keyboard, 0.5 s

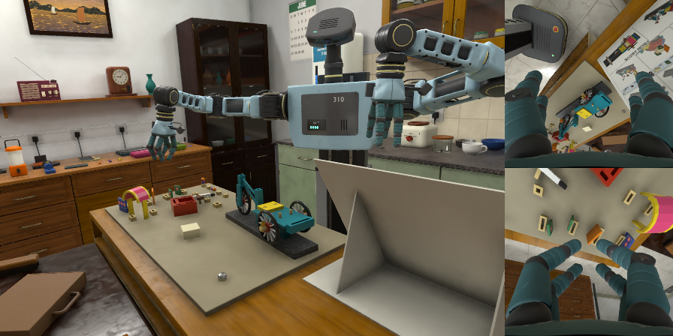R -345 215 1168, -19 98 -1, -46 -10 -88, 17, tips 19 -17 131, 19 17 131, -19 17 131, -19 -17 131. L 301 123 764, -8 100 1, -18 0 -98, 112, tips 19 66 131, 19 -66 131, -19 -66 131, -19 66 131. Base. Camera 404, -1 23 97, 100 6 0

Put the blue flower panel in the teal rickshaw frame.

R> a82 f55 s58 i5 e9
